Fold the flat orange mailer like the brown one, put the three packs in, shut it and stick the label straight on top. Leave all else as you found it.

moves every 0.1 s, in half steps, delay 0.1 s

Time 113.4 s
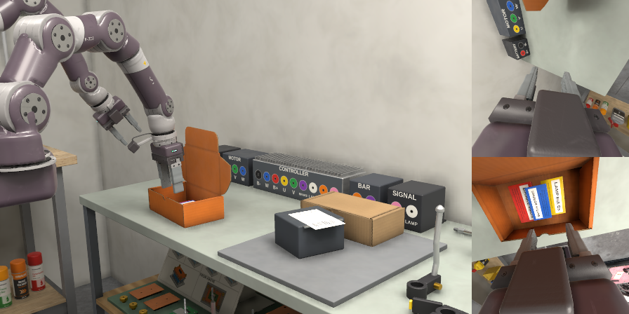C512 R450596598508600506556500417060e422488553 L415566652547575546428563471050e362463601

R493528488 L517486471531508467500
R498516497 L519488477511510472500
L524492485478516483500
L527494495453518491500
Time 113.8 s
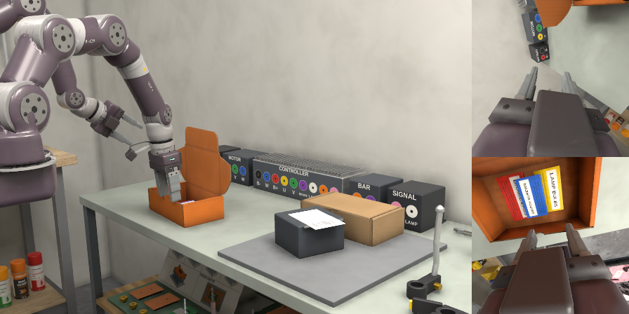C512 R449601596507600505556500417060e422490554 L420564646566558547443580482050e362466600

L526496501446518495500
R499504498 L524496502445520498500
L523496500445520498500
L523498500445520498500
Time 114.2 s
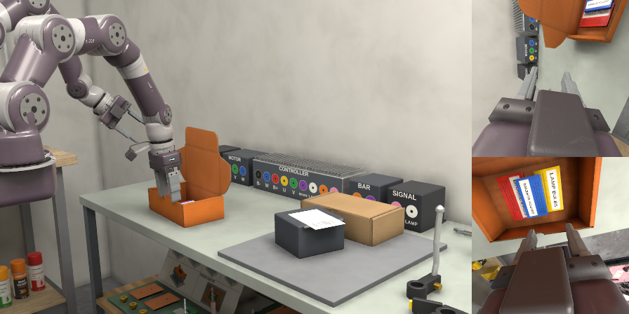C512 R449601596507600505556500417060e422490554 L426563646572568516441571462050e362464608

L525498499447518497500
L524498497446518495500
L524498497446520495500
L524498497444520496500
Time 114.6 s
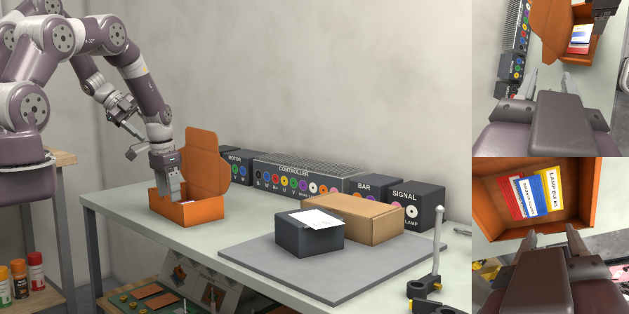C512 R449601596507600505556500417060e422490554 L431562645573565479436554445050e366468621

L526496496445518498500
L526496496447518497500
L525496494446518495500
L526498493445518494500
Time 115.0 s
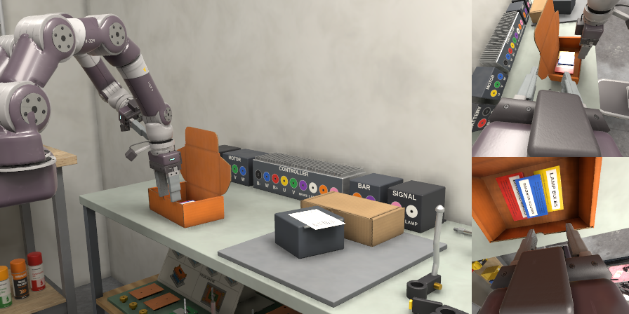C512 R449601596507600505556500417060e422490554 L438562645566546441426527438050e373487637

L529498494445516494500
L532496495446516493500
L531496493447516494500
L540496485459512494500
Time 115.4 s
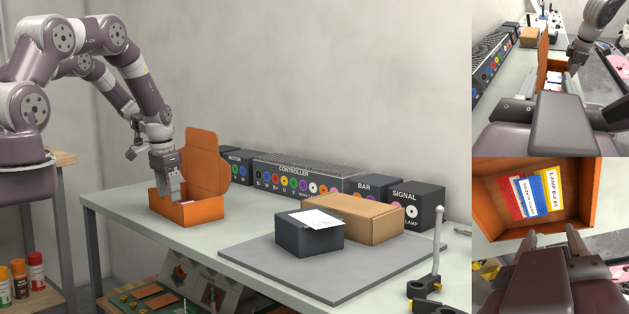C512 R449601596507600505556500417060e422490554 L444562644558517420419504442050e379512644

L559498474481506495500
L567496460
L563496446499498498500
L544496450
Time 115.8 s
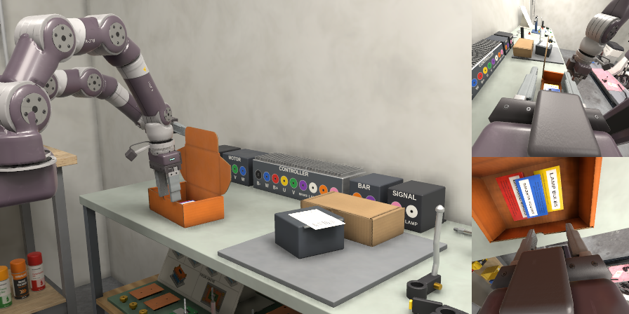C512 R449601596507600505556500417060e422490554 L456562636555509417417499445050e387520640

L521498473
hold
hold
hold
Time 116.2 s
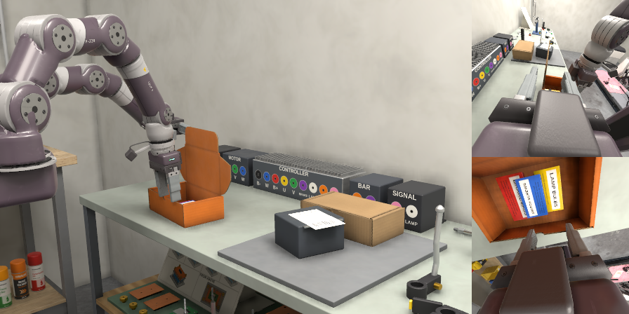C512 R449601596507600505556500417060e422490554 L458562633556509417417500444050e389519638

hold
hold
L501496497
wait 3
L505498492500500500460
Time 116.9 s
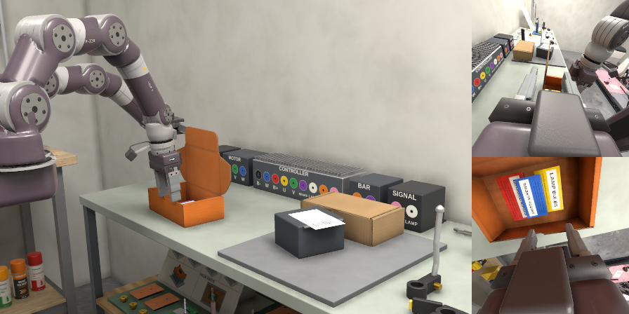C512 R449601596507600505556500417060e422490554 L459561633556509417417500444050e389518638

L508498490502500496460
L501500490513500483460
L491500489522500468488
L488502488527500460500
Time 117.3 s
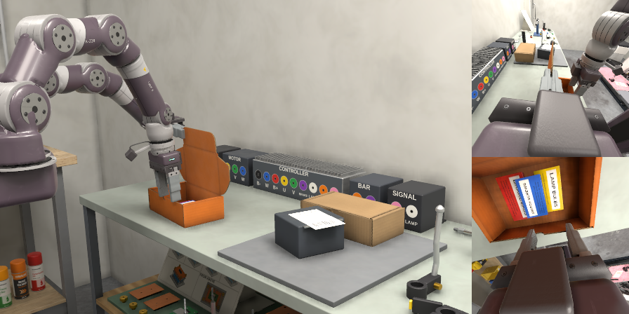C512 R449601596507600505556500417060e422490554 L459561632557509418418515445002e389516637

L488502488529500459500
L488504488531500458500
L489506490531500458500
L492508491531500458500
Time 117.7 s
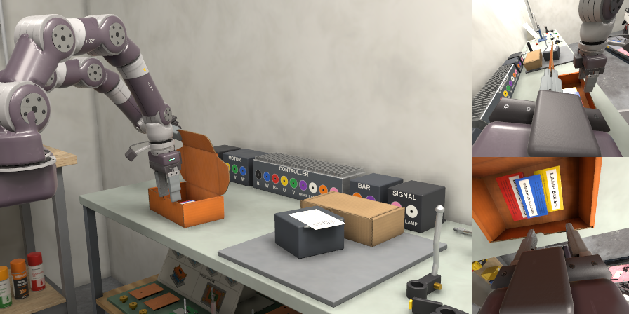C512 R449601596507600505556500417060e422490554 L456563630559507420428550451002e388513637

L492508491530500456500
L492510491530500456500
L492510491531500458500
L493512492531500458500
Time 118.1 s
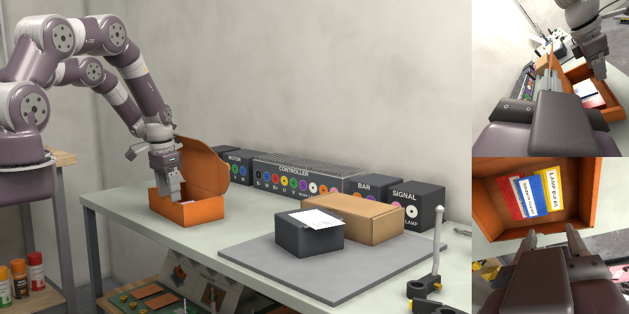C512 R449601596507600505556500417060e422490554 L454565628562505421449578465002e387513637

L496512493531500458500
L497512495531500458500
L497514495531500458500
L497514495531500458500
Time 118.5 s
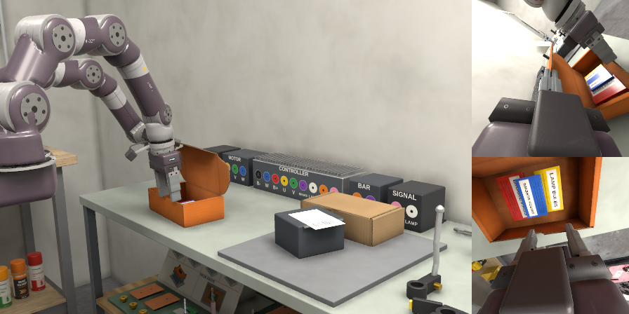C512 R449601596507600505556500417060e422490554 L453567628563503422473594481002e386515638

L500514496531500458500
L501514497531500458500
L501514497529500459500
L501514497529500459500
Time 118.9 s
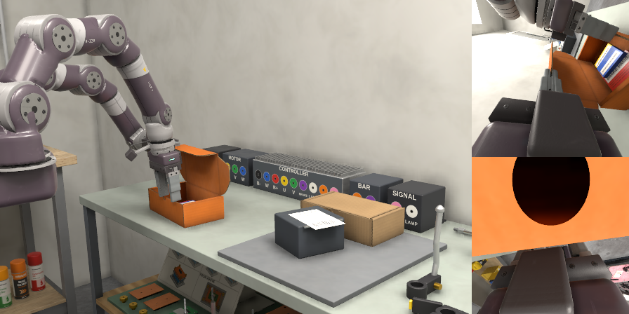C512 R449601596507600505556500417060e422490554 L452571628563499422504600502002e386519638

L503514498531500458500
L504512500531500458500
L504512500529500459500
L505512501529500459500
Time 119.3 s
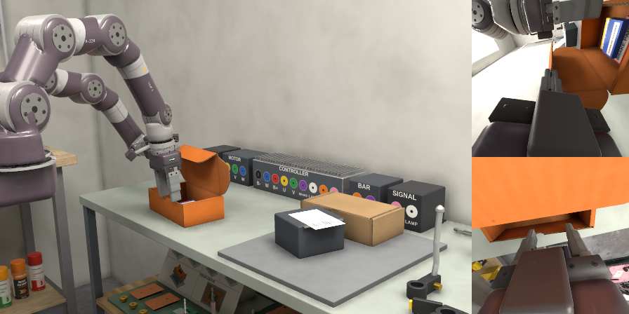C512 R449601596507600505556500417060e422490554 L453574628562496422534591523002e387525638

L507510500528500462500
L504506500518498475500
hold
hold
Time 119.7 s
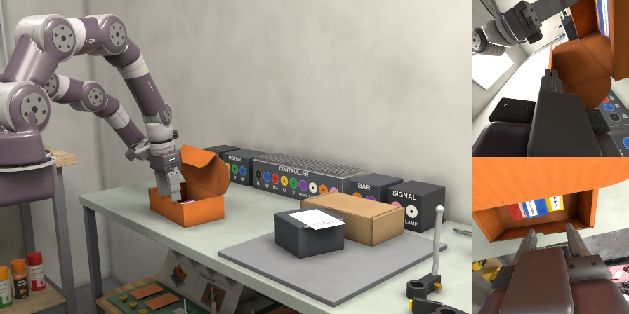C512 R449601596507600505556500417060e422490554 L454576629561494421553577535002e387531637

hold
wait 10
R498500497502498499475 L501496497498500501533
R495474491505486497500 L498492497487500517500
R492448484510474494500 L496486493477498535500
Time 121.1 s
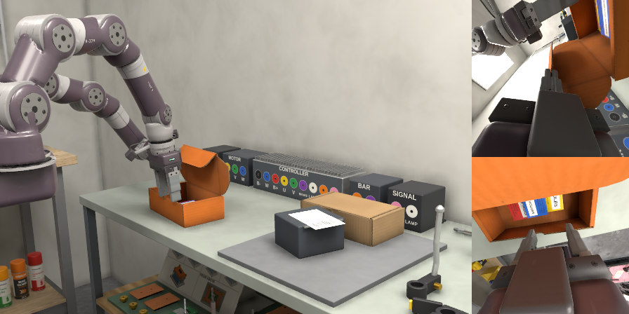C512 R449600595508600505557500418038e421488552 L454575629561494421552579534025e387530637

R504440476516462488500 L493482492472498543500
R520450467520456483500 L491482494470500544500
R530464465520458479500 L493486497473500540500
R534476468518464475500 L495488499475500536500
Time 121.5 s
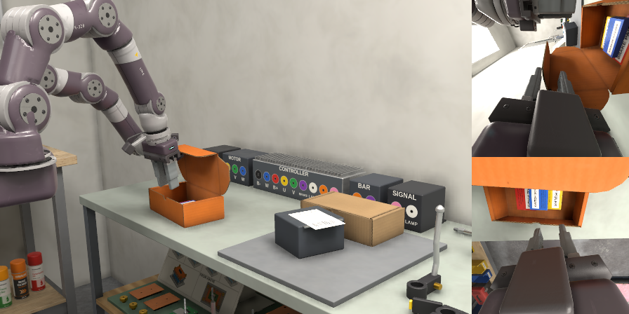C512 R450590591513597519576502435035e419479544 L453573628563497422527595518035e386524638

R532480469517466474500 L491486505477500535500
R533478466517466466500 L483484515473500537500
R537474461516466457500 L476480522469500542500
R537476457513466452500 L471478529469500545500
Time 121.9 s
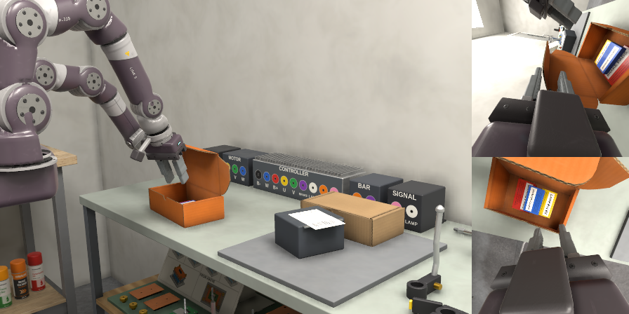C512 R458585584528588538590489458035e412482524 L450570631563500423495600496035e384519639

R537478457508468451500e568432547 L469478538470500544500e480488521
R538482458507470449500 L470482544470500544500
R531488470510464447500 L480488547474498546500
R525490468504472449500 L490500534483490550500
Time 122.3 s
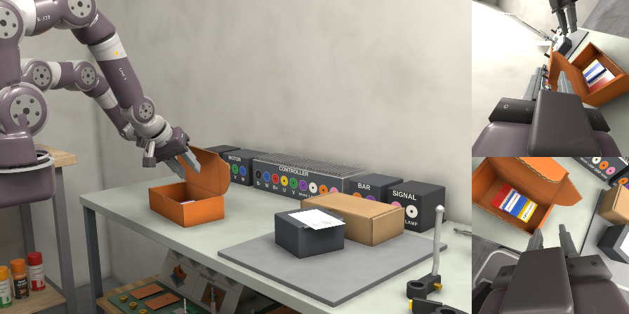C512 R467580575548572551587457478035e421475527 L444566639563504422463590475035e380516643

R530478465499472452500 L497496518494484553500
R525480476497456469500 L498496513499482552500
R528486492498444485500 L503500517502482553500
R532490499498440492500 L507506524500482554500
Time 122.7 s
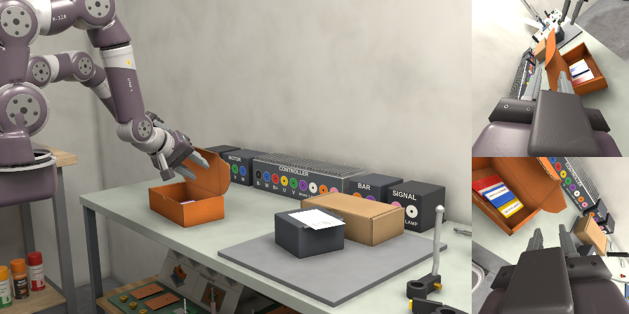C512 R474575571551557565575433500035e428477520 L444566645566526429436568465035e378505642

R532490499496438493500 L507508524500484554500
R529488498496438493500 L505508520500484554500
R527488498493442497500 L503506517500482554500
R527488502490452506500 L503512510500482554500
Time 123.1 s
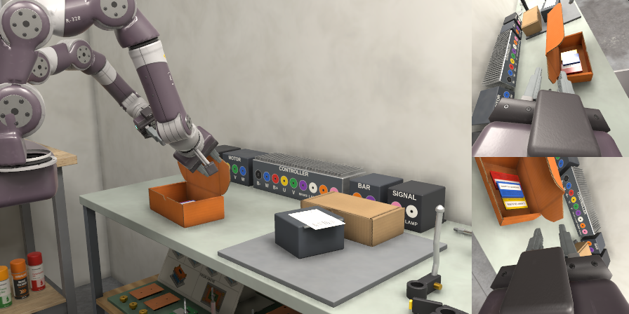C512 R480573572525556579565430529035e438478515 L445568649560548436420543458035e379500640

R528490511485466521500 L506516506500482554500
R531492521478486537500 L507520503500482554500
R532494530471500548500 L506516499500484547500
R528496535468506552500 L502508499501492525500
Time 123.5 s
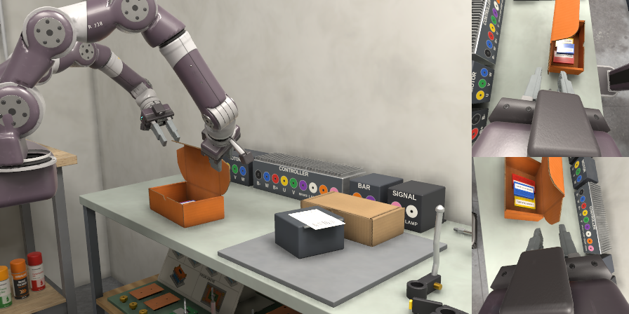C512 R487571574495565576565444552035e448480516 L447571651544569443416509447035e383499637

R523502535467508553500
R517510536467508553500 L496498498500500500500
R509512530471508545500
R502508515484506524500e524544525 Le501508502
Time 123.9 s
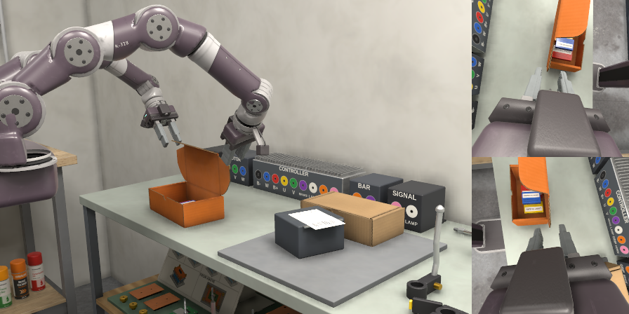C512 R493572582469574560581487558035e457491525 L447572651538574445417500444035e385499636

R498502504495502508500
R495498499
hold
hold
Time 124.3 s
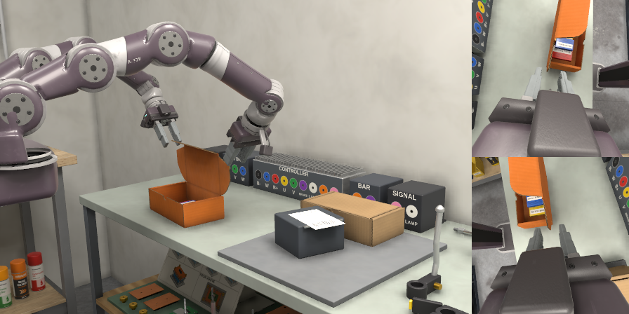C512 R494573584462575555582501557035e460497528 L447572651538574445417500444035e385499635

hold
hold
hold
L496498498
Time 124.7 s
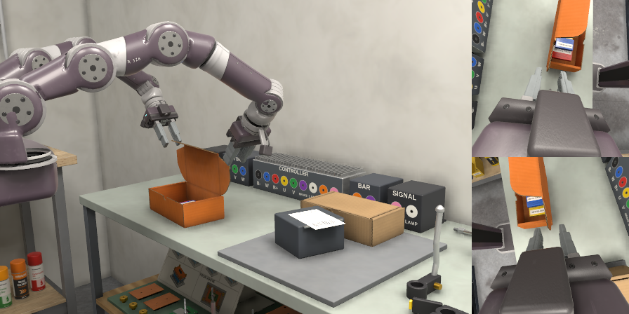C512 R494573584462574555583500556035e460497528 L447573651538574445417500444035e385499636

hold
hold
R487518513500502500500 L507512489
R476538526500504500500 L517526478500502500500
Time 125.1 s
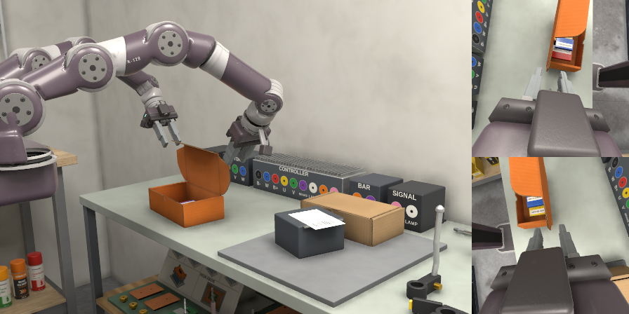C512 R493574585462574555583500556035e459497528 L448574650538574445417500444035e386500635

R472546531 L521530473
R475542529502504499500 L521528473500502500500
R482526516 L520530471500502500500
L517528474500502500500
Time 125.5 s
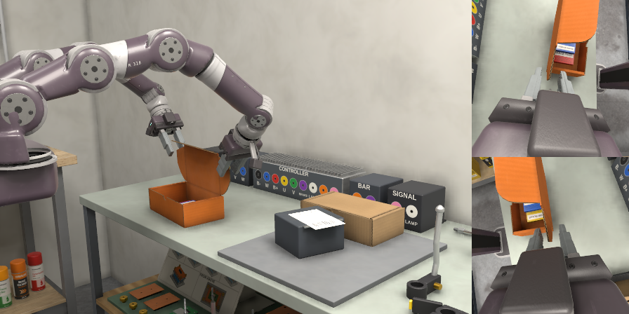C512 R488583591463574556584500554035e459500532 L452580645536574444416500445035e389503634

L510516482
R499498498 L502504492
hold
R497498499
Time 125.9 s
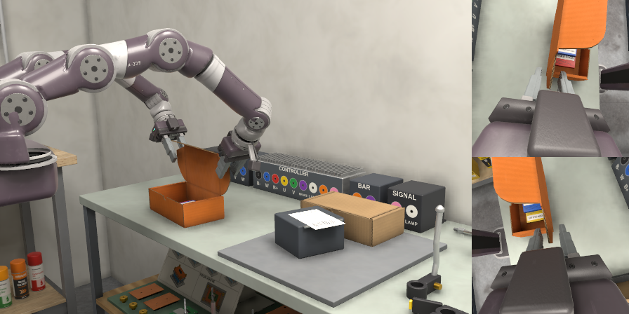C512 R488583591464574556584500554035e458500532 L454583643536574444416500446035e391505633

hold
hold
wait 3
R497498499500500500465 L496496498500500500465
hold
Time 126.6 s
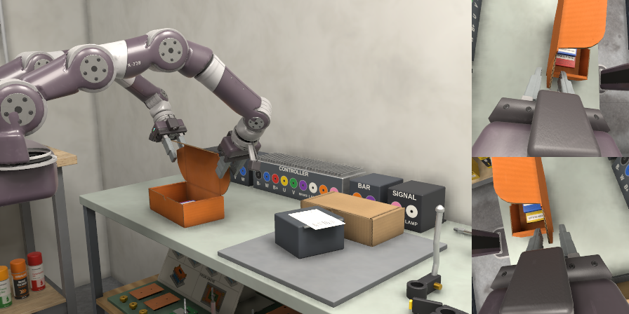C512 R488583591464574556584500554021e458500532 L454583643536574444416500446021e391505633

hold
hold
R496498498500508500500 L498498497501492497500
R492498495502524499500 L494498494501476497500
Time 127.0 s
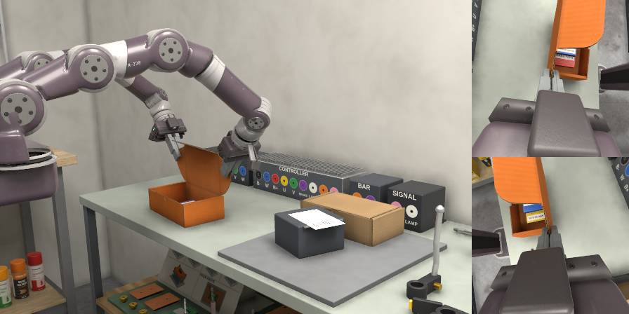C512 R488583591464574557585500553006e458500532 L454583643537574444416500445006e391505633

R487498494502538499500 L491498489501464497500
R484498493502542499500 L490498487500460500500
R485496495500540500500 L493498488500458500500
R487498498500540500500 L494498487500458500500
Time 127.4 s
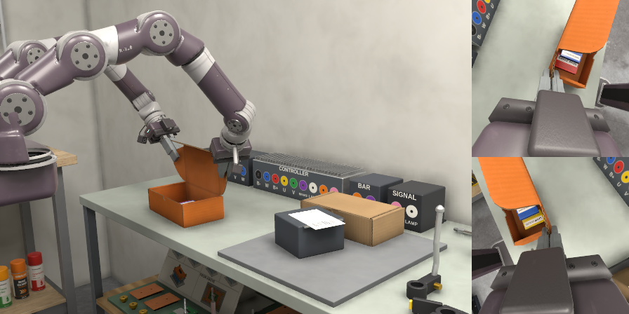C512 R486583590484574565597499525006e453489530 L452583641553574458437501422006e386493629

R486498499502540499500 L494498487500460500500
R484498500502542499500 L495496484501460497500
R483498503502542499500 L497496483501460497500
R483498503502540499500 L497498483501460497500
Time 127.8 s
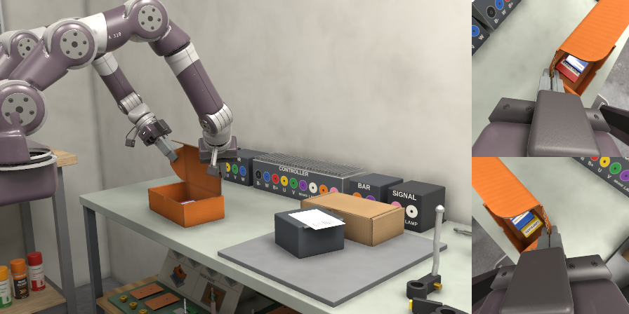C512 R484583590505573568600498494006e447483531 L450583639564573476464501407006e383485624

R485498502503540498500 L498498485501460497500
R483498503503540498500 L500498484502460496500
R484498505503540498500 L500498484501460495500
R484498505505540497500 L500498484501460495500
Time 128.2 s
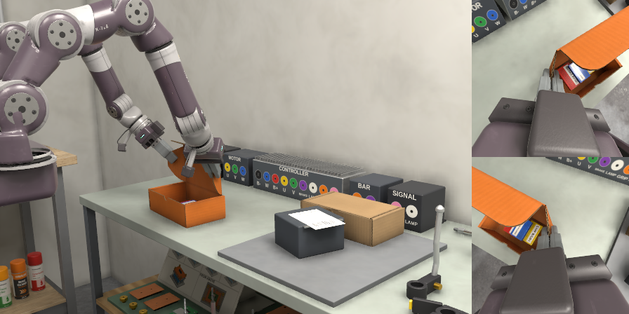C512 R481583590523573565595498468006e441480533 L450583637569572495490502401006e383482618

R487498506505540497500 L502498485501462495500
R487498506506540499500 L502498485500462496500
R486498508508540498500 L502498485500462493500
R484500508511538491500 L501500483504462488500
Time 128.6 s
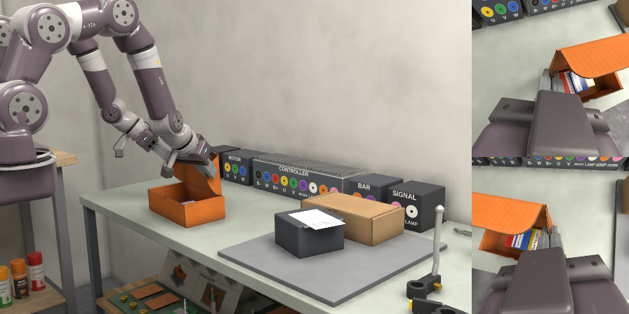C512 R478584591545570556579498438006e431481537 L449583634570570518524501403006e382481607

R483502506513536487500 L500502481507464484500
R481504504515534486500 L499504482509466480500
R481506504519532486500 L499506482510468478500
R480508502523528484500 L497508483511470475500
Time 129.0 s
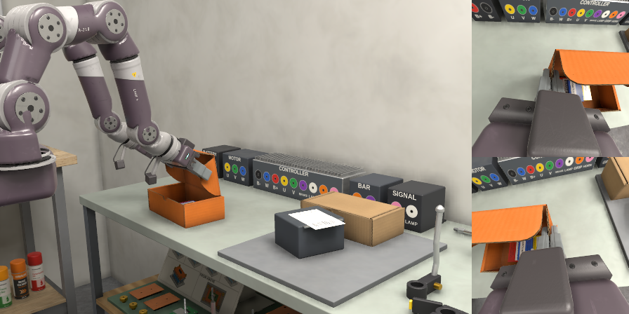C512 R475585591564560548561498421006e425484543 L448584631570560537546501411006e384484600

R480512502524524481500 L495512484511474472500
R482514501524522478500 L495514484512476469500
R483516499525514476500 L494516487514484466500
R484520496525504471500 L491518489519494465500
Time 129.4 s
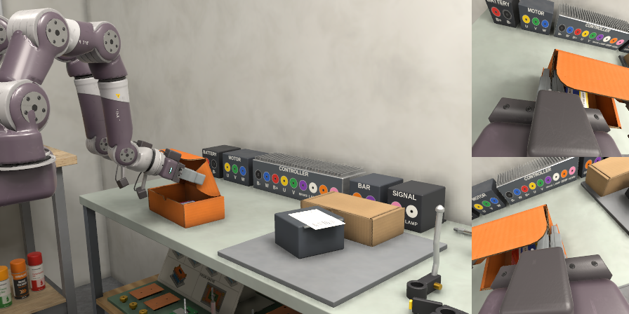C512 R472587590581541542545504411006e419494552 L446587628572542555562496422006e389494593

R485522495521496466500 L489522490524504467500
R487522494518490464500 L490522492528510469500
R490516495512488469500 L491516494524510478500
R493506497
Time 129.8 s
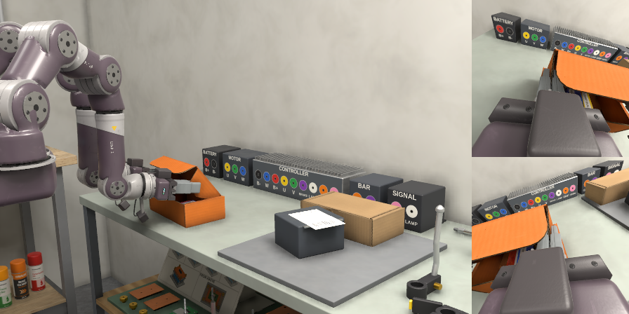C512 R470592588586515549549504413006e417513556 L443592627580515558559496419006e392513592

hold
L501498497501502497500
L501498497
L501498497
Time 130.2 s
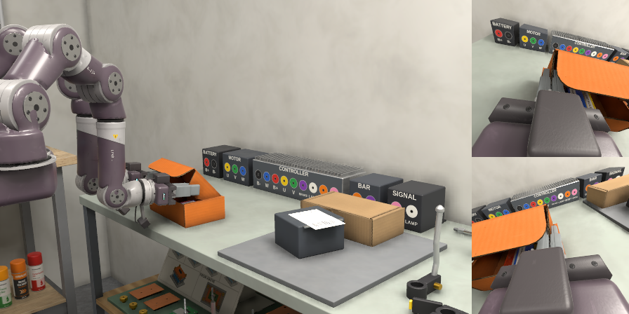C512 R469593588586511550550503414006e418517556 L443592627582511557557496418006e392518593

L501498497500500500514
hold
hold
hold
